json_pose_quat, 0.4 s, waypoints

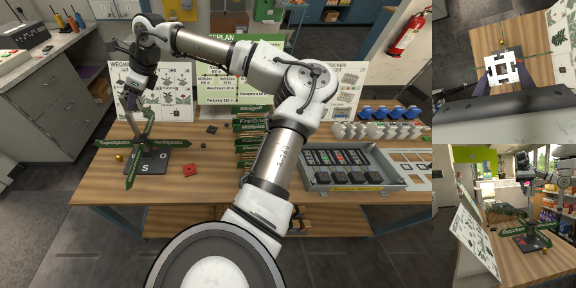R 709 254 1138, 1 50 -86, 100 -1 1, 48. Base. Camera 248 -1 1462, 65 -1 -76, -2 -100 0
{"arm": {"position": [0.709, 0.254, 1.138], "rotation": [0.180, -0.686, -0.680, -0.188], "gripper": 0.048}, "base": [0.000, 0.000, 0.000]}

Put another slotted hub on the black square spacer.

{"arm": {"position": [0.713, 0.291, 1.137], "rotation": [0.177, -0.686, -0.681, -0.187], "gripper": 0.037}}
